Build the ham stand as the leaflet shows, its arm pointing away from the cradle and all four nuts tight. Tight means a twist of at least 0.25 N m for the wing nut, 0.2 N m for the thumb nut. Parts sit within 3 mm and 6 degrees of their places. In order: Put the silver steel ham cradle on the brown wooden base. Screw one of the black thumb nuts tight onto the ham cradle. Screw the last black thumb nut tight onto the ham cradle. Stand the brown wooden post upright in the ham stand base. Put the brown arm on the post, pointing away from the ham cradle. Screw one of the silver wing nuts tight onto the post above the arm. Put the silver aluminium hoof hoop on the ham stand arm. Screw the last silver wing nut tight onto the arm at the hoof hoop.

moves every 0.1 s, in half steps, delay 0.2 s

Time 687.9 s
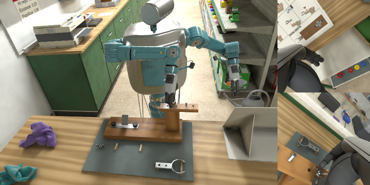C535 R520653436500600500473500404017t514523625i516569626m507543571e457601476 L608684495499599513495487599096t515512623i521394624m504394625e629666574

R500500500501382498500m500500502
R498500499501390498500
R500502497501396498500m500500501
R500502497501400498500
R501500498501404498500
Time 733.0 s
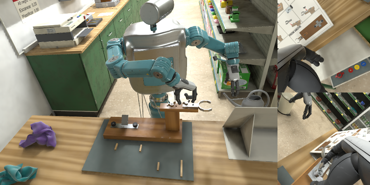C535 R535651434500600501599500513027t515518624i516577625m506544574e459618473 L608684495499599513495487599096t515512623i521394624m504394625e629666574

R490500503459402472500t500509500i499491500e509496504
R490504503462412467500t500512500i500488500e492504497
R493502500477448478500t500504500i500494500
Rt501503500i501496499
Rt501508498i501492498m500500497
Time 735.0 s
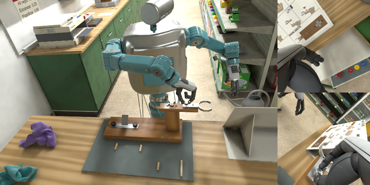C535 R536650433499600500599501486004t514532624i516561624m507544566e455609474 L608684495499599513495487599096t515512623i521394624m504394625e629666574

R500500500498592499500t501505499i500495499
R502500501500594500500t502503499i500497499e552410551
R499500502500600500500t502502500i500498500m500500501e568438543
R500500500500608500500t502501500i500499500m500499502e570484523
R500500500497614500500m500499504e570532497
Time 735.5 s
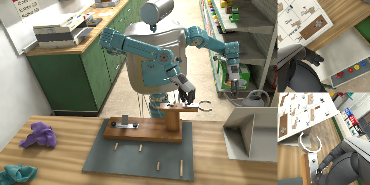C535 R536651434500600501556501417005t514533624i516561625m507545564e456587482 L608684495499599513495487599096t515512623i521394624m504394625e629666574

R501500498497616500500t502500500i500499500m500499504e578566486
R500498500499612502500m500500504e586584489
R502498501500604500500m500500503e594586501
R500500503500582500500t502501500i499500500e588572513
R496502505500542503500t501496500i499505500m500500502
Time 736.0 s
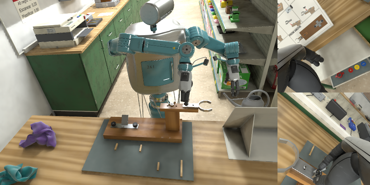C535 R536650433501600500460500408006t514531624i516561625m507544569e475595483 L608684495499599513495487599096t515512623i521394624m504394625e629666574

R496504502500492503500t501490500i499512500m500499503
R497504500502440501500t501487500i500514500m500499503e429500464
R500502500502406501500i500511500m500500502
R500500500500390500500m500501502
R500500500500386500500
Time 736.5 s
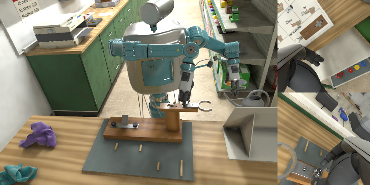C535 R536651434500600500461500408022t515521624i515573625m507543573e479604482 L608684495499599513495487599096t515512623i521394624m504394625e629666574

R499500502501386498500t500499500
R499500502503388500500e419528484
R500500500501390498500
R501500498501394498500
R500500497501398498500
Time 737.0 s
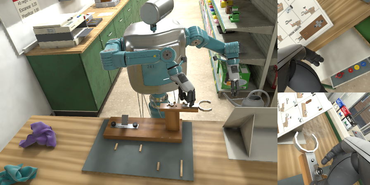C535 R535651434499600500558501418027t515518624i515577625m507544574e453608474 L608684495499599513495487599096t515512623i521394624m504394625e629666574

R500500497501400498500
R500500500500406500500
R500502500500414500500e564506505
R500502500500418500500e582482514
R499500502485414496500e572472517
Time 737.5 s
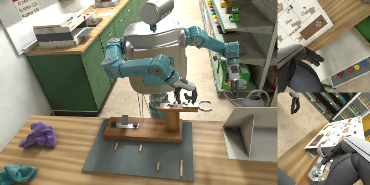C535 R535650434500600500600500494027t515518624i515577625m507544574e454618472 L608684495499599513495487599096t515512623i521394624m504394625e629666574

R498500506470406487500t500501500i500498500
R492500504459404474500t500507500i500493500e515494504
R489502504460406467500t500512500i500488500e494502498
R492502501472436474500t500511500i500488500e492504497
R497502500488472489500t500502500i500497500
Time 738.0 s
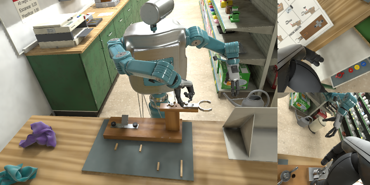C535 R535650434518597483572498569022t515521624i515573625m507544574e468615475 L608684495499599513495487599096t515512623i521394624m504394625e629666574

R500500500497494498500t501506499i501493498m500500498
Rt501511497i502488496m500500497
Rt500502500i500498500m499500500
R501500498503506502500i500501500
R504500498517540518500t501503499i500496499m500500499
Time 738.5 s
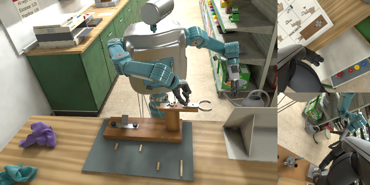C535 R535650434530593480556500583005t515532623i516560624m507544572e466616475 L608684495499599513495487599096t515512623i521394624m504394625e629666574

R508498496532576531500t502507498i501492498m500500497
R508498496539594532500t502506498i501494498
R505498494538600523500t502507498i501494498m500500497e471484496
R502498494524594511500t502508498i501494498m500500497e433480492
R500498497509586502500i501493498m500500497
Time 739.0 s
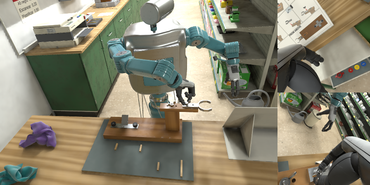C535 R536651434503600493591500542005t514532623i516560624m506544571e468614475 L609684495499599513495487599096t515512623i521394624m504394625e629666574

R499498502501582498500t502509498i501491498m500500497e420456500
R499498502500586497500t502509498m500500497
R499500502500590497500m500500497e472416524
R499500502500592497500m500500497
R499500502498592499500t502506498i500494498
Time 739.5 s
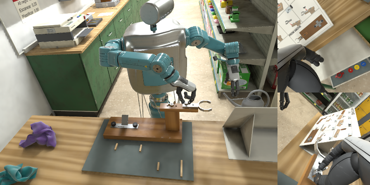C535 R536651433499600500593501464004t514533623i516559625m506544566e451604475 L608684495499599513495487599096t515512623i521394624m504394625e629666574

R499500502500594500500t502504499i500496499m500501498
R498500499500604500500t502502500i500498500m500501500e568458533
R498500499499612502500t502501500i500499500m500500502e570506510
R500500500497616500500t502500500m500499504e573546492
R500500500497614500500t502500500i500499499m500499505e581572488
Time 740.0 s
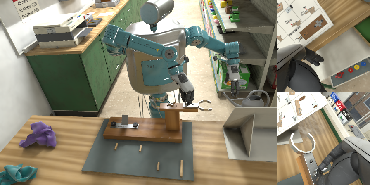C535 R536651434500600501531501405005t514532624i516560625m506545563e460585484 L608684495499599513495487599096t515512623i521394624m504394625e629665574

R500500500497608500500m500500504e592586494
R502500501500600500500i499500500m500500502e599584512 Le500502500
R499502504502566501500t502499500i500502500m500500502
R496502505500524503500t501493501i499508501m500499503
R497502500500470503500t501488501i500514501m500499504
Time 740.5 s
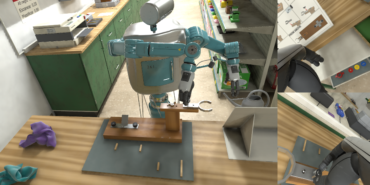C535 R536651433501600500440501420006t514531624i515561625m507544569e481602483 L608684495499599513495487599096t515512623i521394624m504394625e629666574

R498502499502424501500t501488500i500514500e411502458
R498500499500396500500i500509500m500500502
R500498500500388500500m500501502
R500500503500386500500e395512474
R502500501501386498500
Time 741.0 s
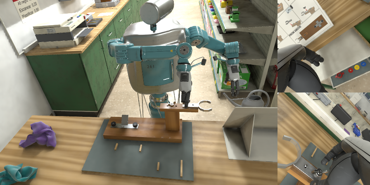C535 R535651433500600500488500401026t515518624i515576625m507543573e470604478 L608684495499599513495487599096t515512623i521394624m504394625e629665574

R498500499503388500500
R498500499503392500500
R500500500501396498500
R501500498501398498500
R500500497501402498500
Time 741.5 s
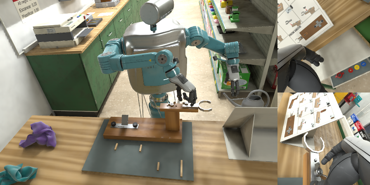C535 R535651434499600500578501437027t515518624i515577626m507544574e450612473 L608684495499599513495487599096t515512623i521394624m504394625e629666574

R501502498501410498500
R500502500500416500500e571494508
R500502503493416500500e578470516
R498498503478410493500e564470518
R494498505466406482500t500504501i500495500
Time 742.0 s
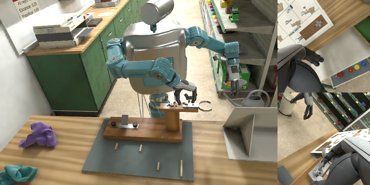C535 R535651434500600501599500515027t515518624i515577626m507544574e459618473 L608684495499599513495487599096t515512623i521394624m504394625e629666574

R492502504459404472500t500510501i500490500e504500501
R490504503462416467500t500512500i500487500e491504496
R494502501478450479500t500504499i500496499e494502498
R499500502t500501500i500498500
Rt500501500i500499500
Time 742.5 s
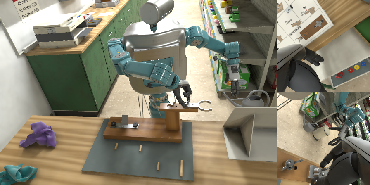C535 R535651434529594480559499581013t515527625i515566626m507544574e466615475 L608683495499599513495487599096t515512623i521394624m504394625e629665574

Rt500505499i500493499m500500499
Rt500501500i500498500m499500500
R503500500508522509500t500501500i500499500
R507500498525558526500t500505499i500496499m500500499
R508498496538586533500t501510497i501491497m500500497
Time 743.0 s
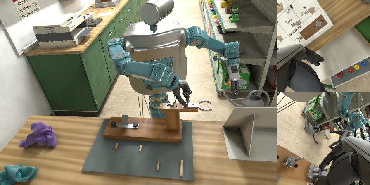C535 R535651434529594480558500582009t515529624i515563625m506544574e467615475 L608684495499599513495487599096t515512623i521394624m504394625e629666574

R508498493540598527500t501508498i501493498
R503498492531596516500t501505499i500496499m500500497e449488492
R500498497516590505500t502505499i501496499m500500497e416474489
R500498500503584500500t502506499i501494499m500500497
R499500502500584497500t502507498i501493498m500500497e432446504
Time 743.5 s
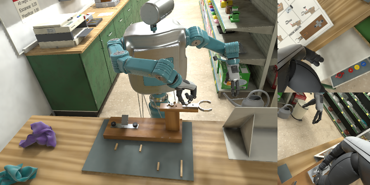C535 R536651433499600500598501517005t514532623i516560624m506544571e464613475 L608684495499599513495487599096t515512623i521394624m504394625e629666574

R499500502500586497500t502508498i501492498m500500497
R499500502500590497500t502507498i501494498m500500497e487414528
R499500502498592499500t502505499i501496499m500500497
R499500502500592500500t502503500i500497500m500501498
R499500502500598500500t502502500i500498500m500501500
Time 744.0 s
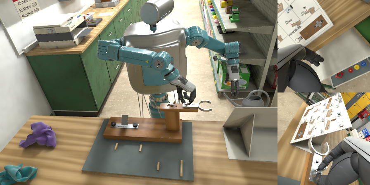C535 R536651433500600500581500442004t514532623i516560625m506544566e450597477 L608684495499599513495487599096t515512623i521394624m504394625e629666574

R500500500500608500500t502501500i500499499m500500502e568480523
R500500500499614502500t502500500i500499499m500499504e568530499
R501500498497616500500m500499504e577564488
R500498500497614500500i499500500m500500504e589580492
R502498501500608500500t501500500m500500503e598588503 Le500502500
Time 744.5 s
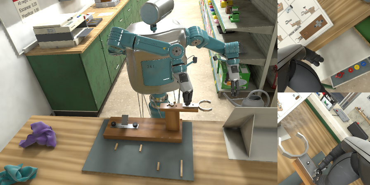C535 R536651433500600501500501400005t514532624i516561625m506544567e465588484 L608684495499599513495487599096t515512623i521394624m504394625e629665574

R498502503502586501500i499501500
R496502505500544503500t501496500i499505500m500500502e551532516
R498500503499492502500t501490500i499512500m500500502
R498504499502440501500t501487500i500514500m500500502e431500466
R498502499502406501500m500500502
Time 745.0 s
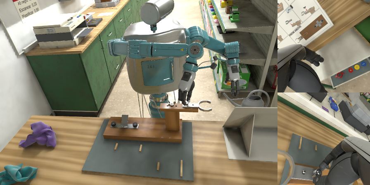C535 R536650434500600500438500422009t514529624i515564625m506544571e485604485 L609684495499599513495487599096t515512623i521394624m504394625e629666574

R500500500500390500500m500500502
R500498503500386500500
R499500502501386498500
R500500500501388498500
R500500500501390498500
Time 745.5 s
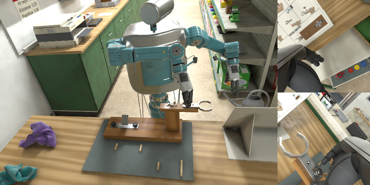C535 R536651434499600500521500402027t515518624i515576625m506544574e461605476 L608684495499599513495487599096t515512623i521394624m504394625e629666574

R500500500501394498500
R500500497501398498500
R500500497500400500500
R501502498500406500500
R500502500500414500500e564504505
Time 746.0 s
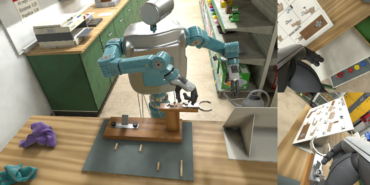C535 R535650434500600500592500462027t515517624i515576625m506544574e449616473 L608684495499599513495487599096t515512623i521394624m504394625e629666574

R500502500500418500500e582478514
R498500503485414496500e571468516
R498498506470406487500t500502500i500499500
R492498504461404476500t500507500i500494500e518494506
R490504503460406467500t500512500i500489500e493504500
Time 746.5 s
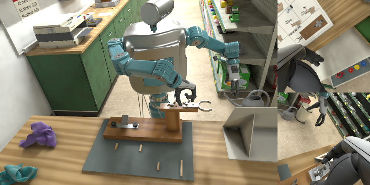C535 R536651434503600494592499540027t515517624i515576625m506544574e465616474 L609684495499599513495487599096t515512623i521394624m504394625e629666574

R492504501472436474500t500511500i500489500
R497502500488472489500t501500500i500499500
R500500500497494498500t501504499i501495499m500500498
Rt501509498i501491498m500500497
Rt501513497i502487497m500500497
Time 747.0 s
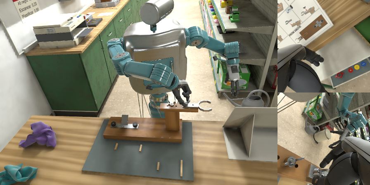C535 R535651434530593480556500583013t515527624i515567625m506544574e467616475 L608684495499599513495487599096t515512623i521394624m504394625e629666574

R500500500503504502500i501491498m500500497
R506500499515536516500t501507498i500494498m500500497
R508500496530574530500m500500497
R506498495539594532500i501493498m500500497
R505498494538598523500t503508498i502492498m500500497e472486497
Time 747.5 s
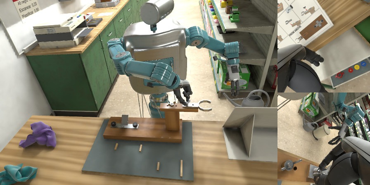C535 R535651434519597482570499572004t514533623i516561624m507544569e467615475 L608684495499599513495487599096t515512623i521394624m504394625e629666574

R502500494524594511500i501492498m500500497e436480489
R500500497512586501500t504509498m500500497
R499500502502582497500m500500497e418456499
R499500502500586497500
R499500502498590499500
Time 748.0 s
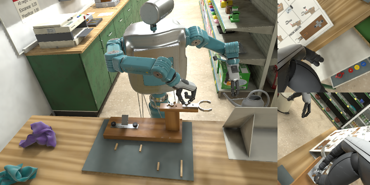C535 R536651433499600500600501496003t514534623i516560624m507544565e458611474 L608684495499599513495487599096t515512623i521394624m504394625e629665574

R499500502498592499500t503507498i501493498m500501499e500414530
R502500501501592498500e532408541
R502500501501594498500t502505499i501494499
R499502502500602500500i501495499e565454534
R500502500499610502500e567504510
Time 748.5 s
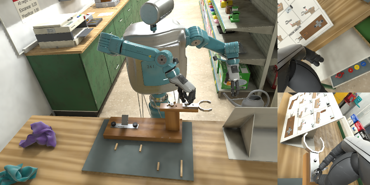C535 R536651433500600501565501424003t515534623i516560624m507545563e453591480 L608684495499599513495487599096t515512623i521394624m504394625e629666574

R501500498497614500500t502503499i500496499e573544492
R501500498497616500500t503502499i500498499m500500501e580570490
R502500501497610500500t503501500i500499500m500500502e592586494
R500500503500604500500i499500500e600588513
R498502503502570501500t501501500i499500500m500500501
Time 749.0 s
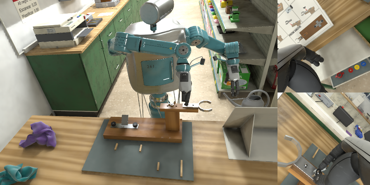C535 R536651433501600500472500404005t515533623i516560624m507545563e471593482 L608684495499599513495487599096t515512623i521394624m504394625e629665574

R498500503500524503500t499500500i500499500m500500499
R499500502500470503500t499499500i500501500
R500502500502424501500t500498500i500501500e414496461
R498500499500398500500t500497500i500503500m500500499
R500500500500388500500t500496500i500504500
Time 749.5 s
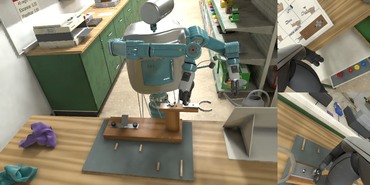C535 R536651434500600500451500413006t514532624i516562625m507545563e482604483 L609684495499599513495487599096t515512623i521394624m504394625e629665575

R500498503501386498500t501490500i500511500m500501503
R499500502501386498500t501488500i500512500m500499506
R498500499501388498500m499500506
R498500499500392500500m499500506
R501500498500396500500t500498501m500500505
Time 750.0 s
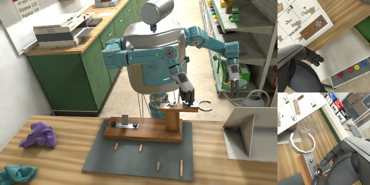C535 R535651434500600500547500412023t515521624i516573625m507544567e455607474 L608684495499599513495487599096t515512623i521394624m504394625e629666574

R501500498501398498500m500499505
R501502498501402498500
R500502500500408500500
R500502500502416501500e573492510
R499502502496418499500e579470514
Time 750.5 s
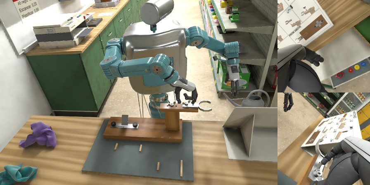C535 R535651433500600500599500485027t515518625i516576625m506543574e452618472 L608684495499599513495487599096t515512623i521394624m504394625e629666574

R498498503479412492500e561470516
R495498506465404484500t500505500i500497501
R492502504459402472500t500511500i500492501e506498505
R492504501462414467500t500512499i500489500
R493502500478452479500t500503499i500497499
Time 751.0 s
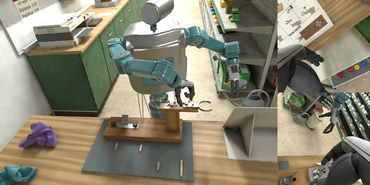C535 R535650434512598486579499562024t515520625i516575626m506543574e468615475 L608684495499599513495487599096t515512623i521394624m504394625e629665574

R499500502492484494500t500506498i500493498m500500499
Rt500501500i500497500m500501500
R500500500500500500500i499498501m500500501
Rt500501501i500498501m500500501
Rt500502500i500497499m500499500
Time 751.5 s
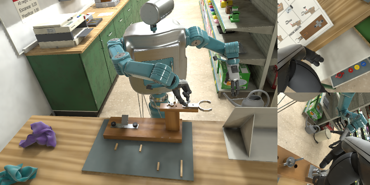C535 R535651434530593479556500583010t515529624i516565625m506544574e466616475 L608684495499599513495487599096t515512623i521394624m504394625e629666574

R503500500507514508500t500500501i500498500
R507500498522552524500t500502499i500497499
R508500496536584532500t501507498i501494498m500500498
R506500495540596527500t501502500i500501500m500501500
R503500492534596518500e459484494
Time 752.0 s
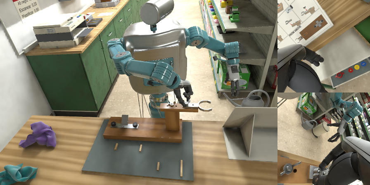C535 R535651434515598484575499567008t514529624i516562625m506543574e468615475 L608684495499599513495487599096t515512623i521394624m504394625e629666574

R502500494518590506500i499502501
R500500500506584499500
R499500502501584498500t502501500e426446505
R500500500498588499500
R500500500498590499500
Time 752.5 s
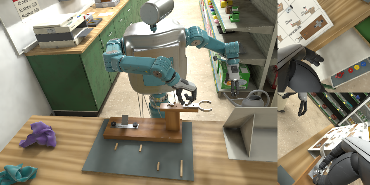C535 R536651433499600500600501490008t514531625i515563626m506544574e456610474 L608684495499599513495487599096t515512623i521394624m504394625e629666574

R499500502500592497500
R500500500501592498500e539416542
R500500500501598498500
R500500500501606498500e565474524
R501498498498614499500t502500499e566526499
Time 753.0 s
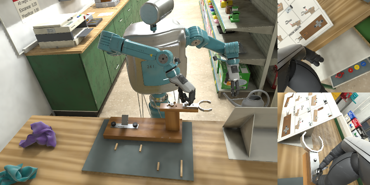C535 R535651434499600500560501420007t515531625i515563626m506544574e454589481 L608684495499599513495487599096t515512623i521394624m504394625e629666574

R501498498498616499500e576564485
R501498498498614499500i500499500e586578489
R502500501498608499500e596586502 Le499494502
R500500503500594500500t502498500i499503500e598574519
R499504504502554501500t502491500i499510499
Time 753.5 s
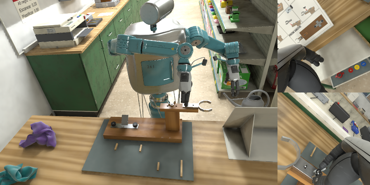C535 R536651433501600499465500407009t515529624i515563626m506544574e473596482 L608683495499599513495487599096t515512623i521394624m504394625e629665574

R499502502502504501500t502485500i499516499
R497500500502450501500t502485500i500516499
R497500500502410501500t499494500i500507500e398496456
R500500500503392500500t498500500i500499500
R500500500501388498500t498503500
